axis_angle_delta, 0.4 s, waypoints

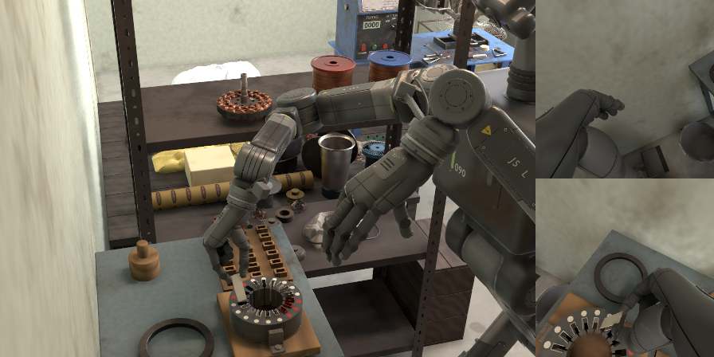R 510 -121 127, -17 34 -93, 98 -3 -19, 5, tips 15 33 124, 16 60 125, 6 45 63, -10 42 56, -22 42 50. L 424 239 431, 0 0 -100, -100 0 0, 96, tips 15 12 123, 21 -106 124, 4 -106 125, -13 -107 122, -28 -104 102. Camera 806 901 964, -29 -81 -50, -94 34 0

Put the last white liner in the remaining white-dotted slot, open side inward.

right position: -0.1 -0.1 -0.4; rotation: -0.22 0.98 -0.02 0.8; gripper: 0.0; thumb: 0.2 0.8 -0.2; index: 0.1 -0.7 -0.3; middle: 0.0 -0.1 0.1; ring: 0.0 0.0 0.0; little: 0.0 0.0 0.1
left position: 0.0 0.0 0.0; rotation: 0.95 -0.25 -0.17 0.1
